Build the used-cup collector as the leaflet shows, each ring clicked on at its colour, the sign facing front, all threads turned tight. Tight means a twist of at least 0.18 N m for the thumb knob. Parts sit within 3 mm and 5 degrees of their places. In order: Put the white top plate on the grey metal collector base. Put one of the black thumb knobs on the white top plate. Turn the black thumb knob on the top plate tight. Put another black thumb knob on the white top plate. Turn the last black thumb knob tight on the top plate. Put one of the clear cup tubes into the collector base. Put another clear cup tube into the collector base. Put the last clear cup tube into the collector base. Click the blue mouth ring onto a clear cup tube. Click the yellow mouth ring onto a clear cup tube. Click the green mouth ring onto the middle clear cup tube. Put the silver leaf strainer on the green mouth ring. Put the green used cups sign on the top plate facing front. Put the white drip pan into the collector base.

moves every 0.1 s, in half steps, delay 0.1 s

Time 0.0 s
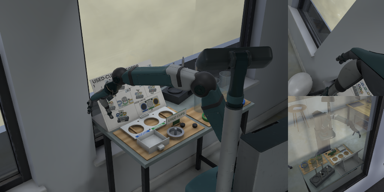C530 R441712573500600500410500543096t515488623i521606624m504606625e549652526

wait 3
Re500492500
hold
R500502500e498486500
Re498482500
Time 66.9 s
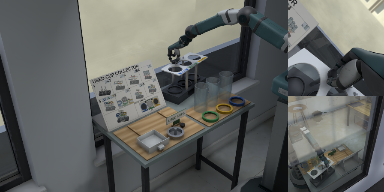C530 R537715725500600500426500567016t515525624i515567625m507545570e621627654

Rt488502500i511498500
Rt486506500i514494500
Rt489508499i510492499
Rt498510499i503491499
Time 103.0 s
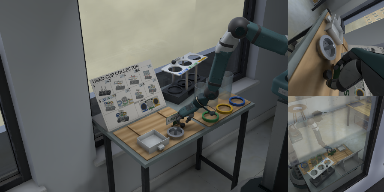C530 R543762625485592535404496472019t515523624i515570625m506543575e600629615

R502514500
hold
hold
Rt500504500i499495500
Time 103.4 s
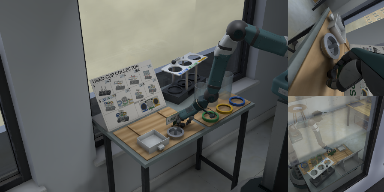C530 R543765625485592535404496472019t515523624i515570625m506543575e600631615

hold
Ri500495500
Rt500503501i501494500
Rt500503500i500496500
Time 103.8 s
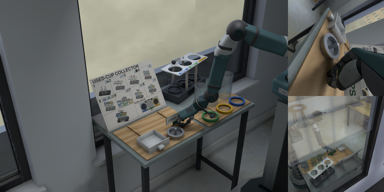C530 R543765625485592535404496472014t515526624i515565626m506543575e600631615

Rt500502500i500496499m500500499
Rt501507498i501492497m500500497
Rt501512497i502488496
Rt501513496m500500497
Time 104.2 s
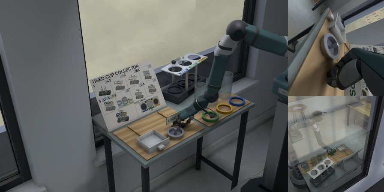C530 R543765625485592535404496472012t515526624i515563625m506544573e600631615

R506496497t501514496i502488496m500500497
R516492496m500500497
R525494494t501513497m500500497
R532498495
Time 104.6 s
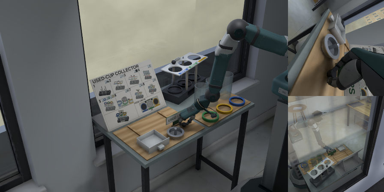C530 R546764624485592535404495472011t515527624i515563625m507544569e600629614

R532502495m500500497
R528502496
R522504497m500500497
R516506498
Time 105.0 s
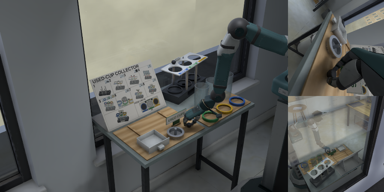C530 R552764623485592535404495472011t515527624i515563625m507544566e601628614

R508504499i502488497m500501498
hold
hold
hold
